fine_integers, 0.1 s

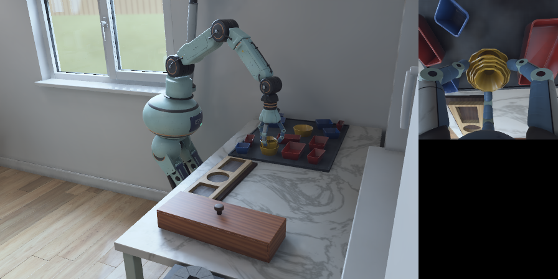R 537 -204 68, 0 -2 -100, 83 -56 1, 73, tips 0 -45 146, 38 22 146, -39 22 146. Base. Camera 993 -1750 700, -41 84 -36, 90 43 -4
53650,-20354,6848,27660,14590,-170,7299,0,-4463,14614,3835,2186,14631,-3885,2215,14642,0,0,0

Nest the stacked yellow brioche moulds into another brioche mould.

53580,-20356,6082,27649,14577,-143,5819,0,-3298,14370,2338,1287,14329,-2368,1237,14340,1,6,1
